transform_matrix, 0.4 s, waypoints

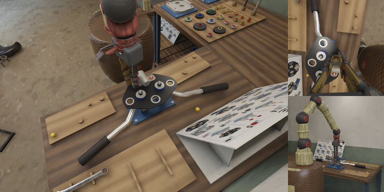R 441 -98 989, -1 0 -100, -98 -21 1, 18. Camera 807 -197 1422, -54 20 -82, 43 90 -7
matrix: 0.206 -0.979 -0.009 0.441 -0.979 -0.205 -0.002 -0.098 0.000 0.009 -1.000 0.989; gripper: 0.018

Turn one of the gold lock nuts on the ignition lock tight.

matrix: 0.775 -0.632 -0.006 0.445 -0.632 -0.775 0.000 -0.095 -0.004 0.004 -1.000 0.989
